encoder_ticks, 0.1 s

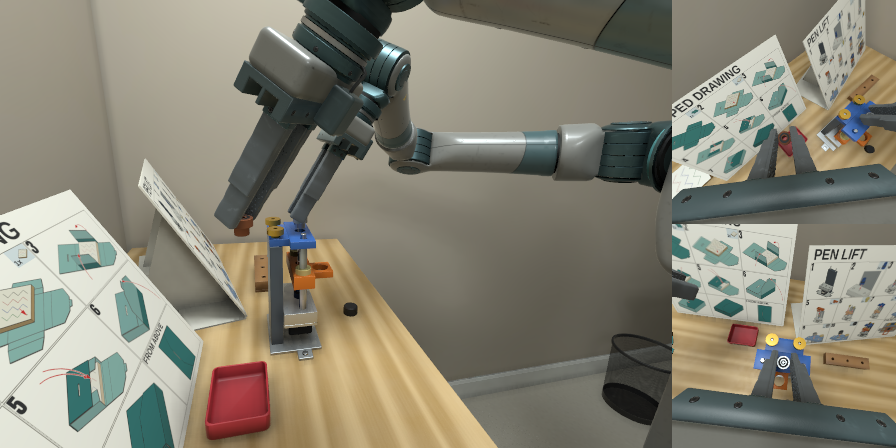R joints 84 42 -61 100 -117 97 52, 738 -276 225, 50 -2 -87, -5 -100 0, 22. L joints 96 1 -72 55 75 -76 -164, 832 -106 273, 44 -33 -84, -60 -80 0, 22. Torso joints 620. Base. Camera 836 242 358, -29 -92 -28, -96 29 4
2999,2526,1350,3184,722,3157,2641,22,3140,2063,1232,2672,2898,1179,180,22,620,0,0,2048

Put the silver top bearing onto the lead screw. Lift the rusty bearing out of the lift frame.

2986,2529,1347,3190,714,3147,2645,0,3140,2064,1232,2672,2898,1179,180,0,620,0,0,2048
